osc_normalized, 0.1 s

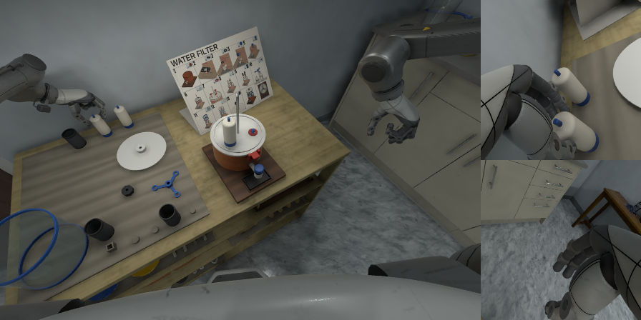R 490 -465 205, 0 0 -100, -51 -86 0, 42, tips 14 22 134, 26 79 135, 7 80 135, -11 44 71. L 763 491 96, 0 0 -100, -72 69 0, 35, tips 14 -22 134, 26 -74 135, 7 -74 135, -11 -43 71. Base. Head -6 55. Camera 128 -7 666, 56 -6 -83, -10 -100 0

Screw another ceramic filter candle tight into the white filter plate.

[0.000, 0.000, 0.000, 0.000, 0.000, 0.000, 0.19, 0.000, 0.000, 0.000, 0.000, 0.000, 0.000, 0.000, 0.000, 0.000, 0.000, 0.000, 0.000, 0.000, 0.000, 0.038, 0.000, 0.000, 0.000, 0.67, 0.007, -0.053, -0.026, -0.007, 0.025, -0.012, 0.000, 0.028, -0.016, 0.000, 0.000, -0.006, 0.000, 0.000, 0.000, 0.000, 0.000]
